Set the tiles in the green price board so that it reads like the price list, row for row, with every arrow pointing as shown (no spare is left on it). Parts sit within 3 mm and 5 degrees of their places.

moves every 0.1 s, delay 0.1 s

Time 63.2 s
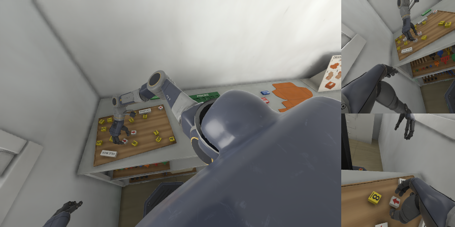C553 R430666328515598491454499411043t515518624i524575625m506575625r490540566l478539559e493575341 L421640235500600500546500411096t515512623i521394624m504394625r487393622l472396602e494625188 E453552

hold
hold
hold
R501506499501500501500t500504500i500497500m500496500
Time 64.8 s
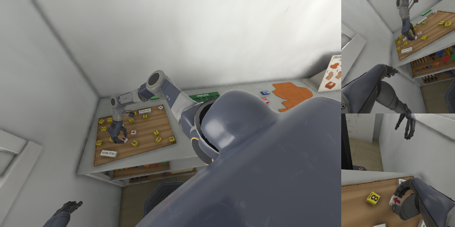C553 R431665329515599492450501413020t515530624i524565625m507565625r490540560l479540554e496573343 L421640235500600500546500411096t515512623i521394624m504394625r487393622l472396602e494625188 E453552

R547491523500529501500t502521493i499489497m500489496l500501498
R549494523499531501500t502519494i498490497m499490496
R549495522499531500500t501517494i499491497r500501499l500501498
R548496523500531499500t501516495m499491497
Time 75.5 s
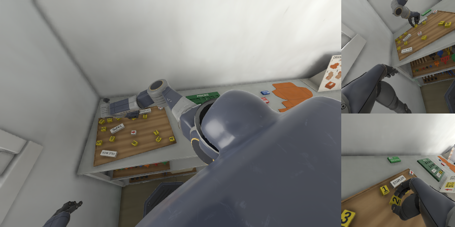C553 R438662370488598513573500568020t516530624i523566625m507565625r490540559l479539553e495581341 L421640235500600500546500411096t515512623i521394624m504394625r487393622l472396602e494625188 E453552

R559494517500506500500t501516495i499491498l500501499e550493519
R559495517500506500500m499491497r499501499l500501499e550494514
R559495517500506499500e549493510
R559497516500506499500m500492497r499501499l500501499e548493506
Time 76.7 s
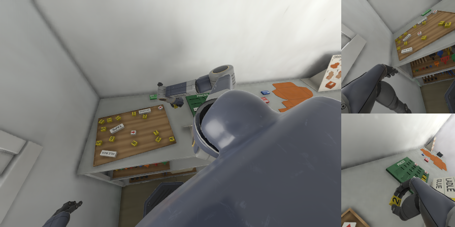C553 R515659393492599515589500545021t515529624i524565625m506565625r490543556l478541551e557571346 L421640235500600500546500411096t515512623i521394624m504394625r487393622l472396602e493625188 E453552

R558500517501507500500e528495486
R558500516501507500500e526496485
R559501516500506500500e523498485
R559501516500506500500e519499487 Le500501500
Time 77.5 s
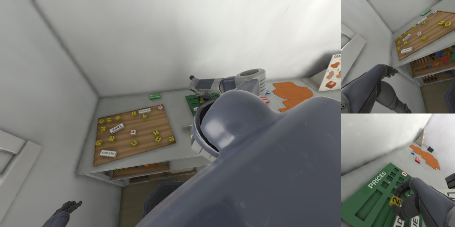C553 R566660408496599516596500528021t515529624i524565625m506565625r490543556l478541551e576569335 L420640235500600500546500411096t515512623i521394624m504394625r487393622l472396602e492625188 E453552

R545508512500505500500e499514499
R533509509501504500500e497512499
R516510504
R504509500
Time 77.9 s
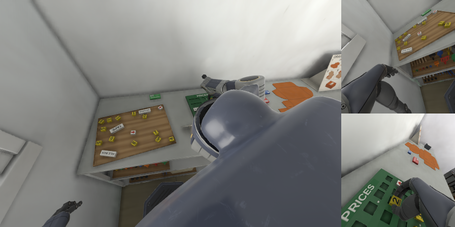C553 R586664414496599517598500521021t515529624i524565625m506565625r490543556l478541551e577574333 L420640235500600500546500411096t515512623i521394624m504394625r487393622l472396602e492625188 E453552

R499506499500500499500
R500503499
hold
hold
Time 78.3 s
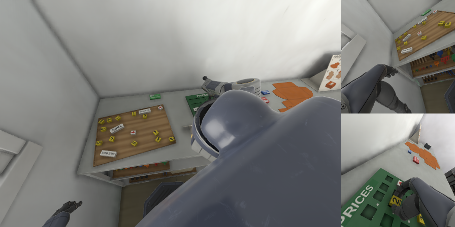C553 R587668414497599517598499520021t515529624i524565625m506565625r490543556l478541551e575577334 L420640235500600500546500411096t515512623i521394624m504394625r487393622l472396602e492625188 E453552

hold
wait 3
R499500499500499500500
R498502498500498500500
R498504498
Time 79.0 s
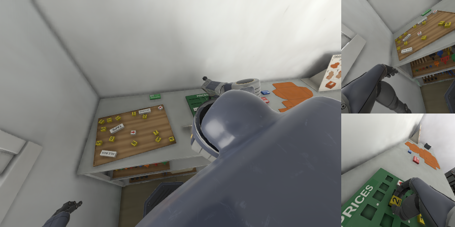C553 R587668414497599517598499521021t515529624i524565625m506565625r490543556l478541551e575577334 L420640235500600500546500411096t515512623i521394624m504394625r487393622l472396602e492625188 E453552

R500504499
R500504499
R500503499
hold
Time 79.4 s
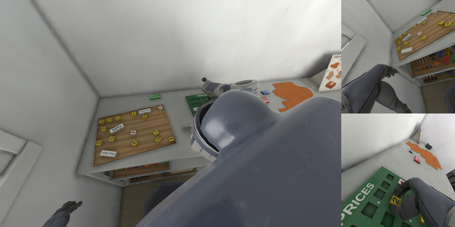C553 R587670414497599516598499522021t515529624i524565625m506565625r490543556l478541551e575578334 L420640235500600500546500411096t515512623i521394624m504394625r487393622l472396602e492625188 E453552

hold
Rt502514497i499493498m500494498
Rt501505499i500498499m500498499
Rt500499500i500501500m500501500
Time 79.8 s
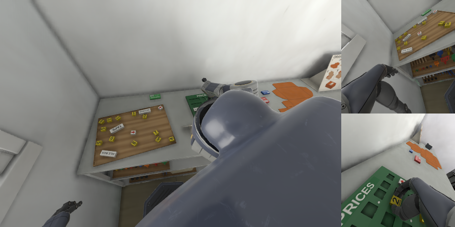C553 R587671414497599516598499522021t515529624i524565625m506565625r490543556l478541551e574579334 L420640235500600500546500411096t515512623i521394624m504394625r487393622l472396602e492625188 E453552

R500498499t500498500i500502500m500502500
R500497499t500497500i500503500m500503500
R500494498t500496500i500504500m500504500
R497485496t500492500i500508500m500509500r500498504l500499504
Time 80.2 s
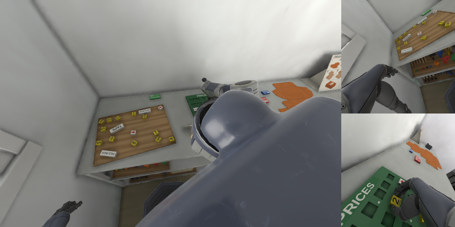C553 R587670414497599516598499522026t516526624i524567625m507567625r490543556l478541551e574578334 L420640235500600500546500411096t515512623i521394624m504394625r487393622l472396602e492625188 E453552

R492476493500499500500l500499503
R478477484499497500500r500498507l501498506e511477496
R463482475499495500500r500499504l500500503e509477497
R454488470498494500500r500500504l500500503e507483496
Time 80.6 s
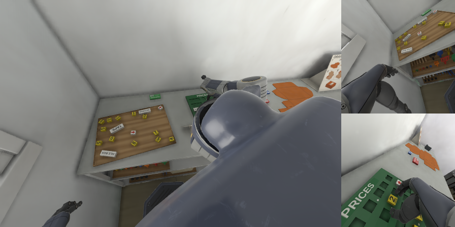C553 R582663411497599516597499524041t515519624i524575625m507576625r490541560l478540554e579571332 L420640235500600500546500411096t515512623i521394624m504394625r487393622l472396602e492625188 E453552

R453492468498493500500r500500502l500500502e502489500
R452495467498493500500r500500502e498492503
R451497467497494499500r500500502e494495506
R451498468497494499500l501500501e490499509
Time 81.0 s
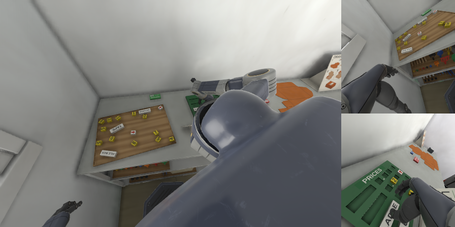C553 R562659397496599513594500533042t515518624i524575625m507576625r490541564l478540558e580565332 L420640235500600500546500411096t515512623i521394624m504394625r487393622l472396602e492625188 E453552

R451498468498493500500r500499501e488502510
R452499467498493500500e486504511
R452500467498494499500l500499501e481507514
R452501468498494499500e478509515
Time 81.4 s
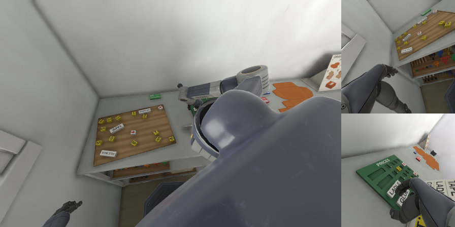C553 R541658384496599510591500542042t515518624i524575625m507576625r490540566l479540559e575565336 L420640235500600500546500411096t515512623i521394624m504394625r487393622l472396602e492625188 E453552

R452502468497493499500e480523510
R452502467497493499500
R452502467498494500500
R452502468499494500500e463516514
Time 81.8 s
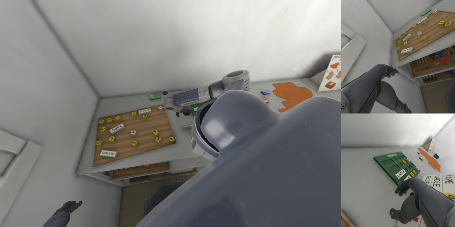C553 R520660370497600505586500551042t515518624i524575625m507576625r490540566l478539560e565574342 L420640236500600500546500411096t515512623i521394624m504394625r487393622l472396602e492625188 E453552

R452503468498494499500e458516513
R451504467498494499500e455518510
R452506467498494499500e453520506
R454507469498493499500e451517503
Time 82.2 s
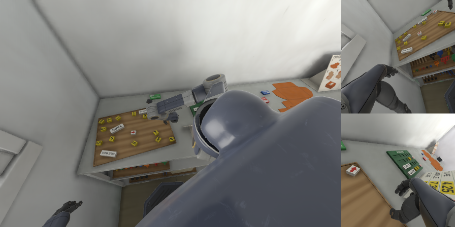C553 R498661356498600503581500559042t515518624i524575625m507576625r490540566l478539560e548582347 L421640236500600500546500411096t515512623i521394624m504394625r487393622l472396602e493625188 E453552

R458508471499494499500e451509502
R467509477499496499500e460508499
R477510484499497500500e474509496
R489508492
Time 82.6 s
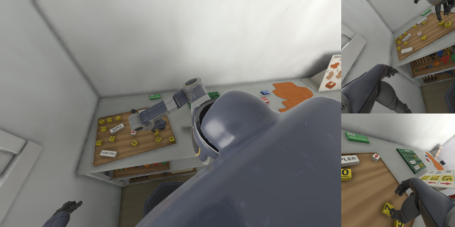C553 R481664344500600501576500565042t515518624i524575625m507576625r490540566l478539560e528587348 L421640235500600500546500411096t515512623i521394624m504394625r487393622l472396602e493625188 E453552

R497504497
R501502499
R501500500
hold
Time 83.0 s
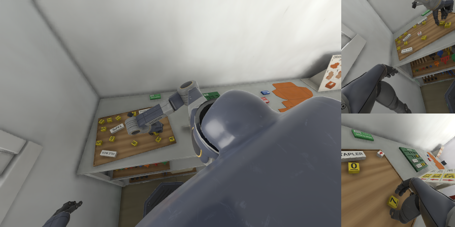C553 R477667342499600500575501566042t515518624i524575625m507576625r490540566l478539560e524589347 L421640235500600500546500411096t515512623i521394624m504394625r487393622l472396602e493625188 E453552

hold
R501506500500499499500t500504500i500496500m500496500
R501512500t500512500i500488500m500488500
R501510499m500488500
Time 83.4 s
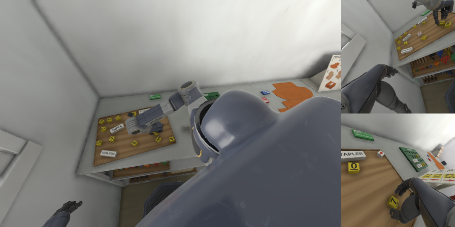C553 R478668342500600500575500567041t516519624i524575625m507575625r490540566l478539560e524589346 L421640235500600500546500411096t515512623i521394624m504394625r487393622l472396602e493625188 E453552

Rt500504499i500498499m500498499
R500500499t501516495i499493497m499494497r500501498l501501498
Rt503529489i498487495m499488494r500500497
R500497499t503533486i498482495m499483494r500500497l501500497
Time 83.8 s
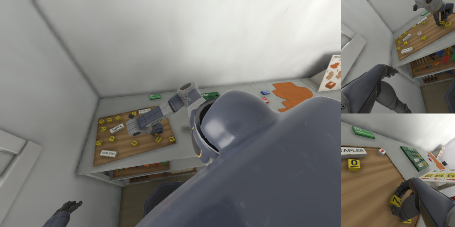C553 R478671342500600500574500567023t516529623i524566625m506567624r490540565l479539559e524591346 L421640235500600500546500411096t515512623i521394624m504394625r487393622l472396602e493625188 E453552

R501493499m499484493r500500497l501500497
R501487499t503532486i497482494m499484493r500500497
R503482500t504531487i497483494r500500497l500500498e504489505
R514481507500502500500t503528488i498484494m500486494r500500497l500500498
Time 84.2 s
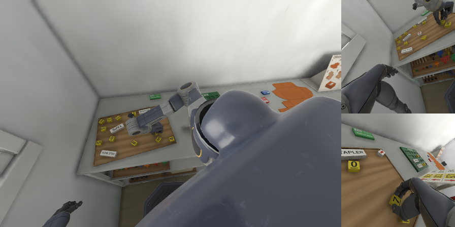C553 R478668342500600500574500567020t515531623i524565625m505566624r490540562l479539556e525590346 L421640235500600500546500411096t515512623i521394624m504394625r487393622l472396602e493625188 E453552

R528482515500505500500t503526490i499485495m500487495l500500498
R540486522500506500500t502524491i499486496m500488496r500501497l500501498e541483504
R548490526500507500500t502523492i498488496m500489496l500501498e547483500
R551493528500508500500t502522492e549483496
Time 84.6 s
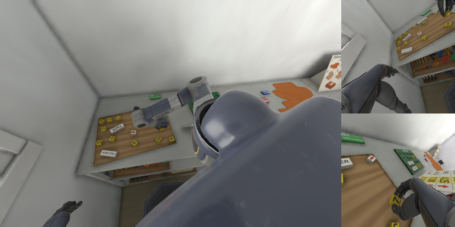C553 R489661348500600500578500563020t515530623i524565625m506566624r490540559l479540553e536583349 L421640235500600500546500411096t515512623i521394624m504394625r487393622l472396602e493625188 E453552

R551495528500508500500t502520493i498489497m500490496r499501499l500501499e546484492
R551497527500507499500i499489497l500501499e544484489
R551497527500507499500t502519494r500501499e539484487
R551498527500508500500r500502499e536483486
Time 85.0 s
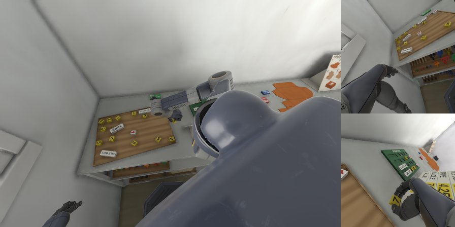C553 R511659361500600500585500553021t515530623i523566625m506566625r490541557l478541551e557576345 L421640235500600500546500411096t515512623i521394624m504394625r487393622l472396602e492625188 E453552

R550498528500508500500t501518494i499490497m500491496e531487485
R550499528500507499500e527489485
R551500528501507500500e524489485
R551501527501508500500t502521493i498489497m499490496
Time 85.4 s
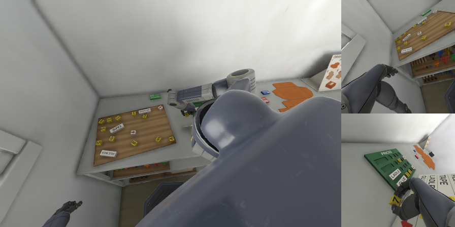C553 R533659373500600499590500543021t515530624i524565625m507565624r490543556l478541551e571570339 L420640235500600500546500411096t515512623i521394624m504394625r487393622l472396602e492625188 E453552

R550501527501508500500
R550501527501508500500t502522493e513498489
R550502527500507500500e508499493
R550504527500507499500t502521493e503503497
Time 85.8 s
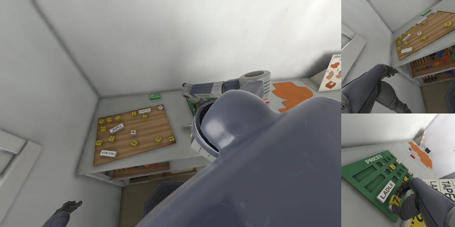C553 R555660386500600500595500532021t515530624i523565625m506565624r490543556l478541551e579568333 L420640236500600500546500411096t515512623i521394624m504394625r487393622l472396602e492625188 E453552

R547507525501507499500e500508499
R537509520501506500500e498510500
R526511513501504500500
R513511506t501520493
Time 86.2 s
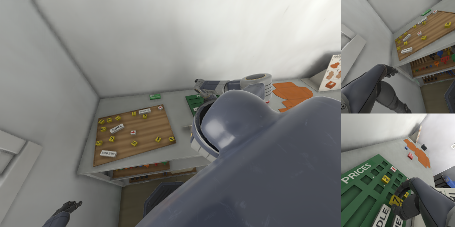C553 R575663397500600499597500522021t515530624i523565625m506565624r490543556l478541551e580571332 L420640235500600500546500411096t515512623i521394624m504394625r487393622l472396602e492625188 E453552

R504509501
R500506499
R499503499
R499501499
